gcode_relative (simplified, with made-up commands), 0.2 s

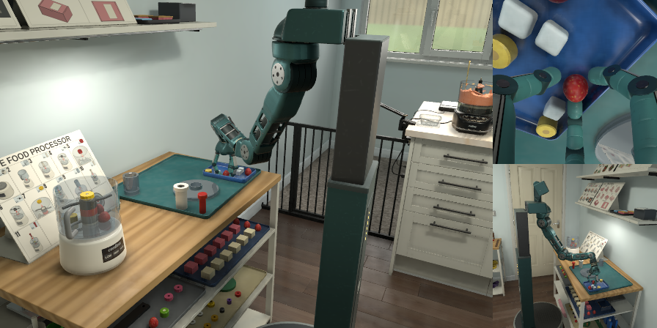R 440 -342 26, 0 0 -100, -4 100 0, 35, tips 0 -26 152, 22 13 152, -22 13 152. Base. Camera -258 1192 699, 35 -87 -35, -93 -38 2

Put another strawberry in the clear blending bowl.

G91 G1 X0.0 Y0.0 Z0.0 A0.0 B0.0 C0.0 S26.5
M100 (thumb) 0.0 2.1 0.0
M100 (index) -2.1 -1.2 -0.1
M100 (middle) 2.1 -1.2 -0.1
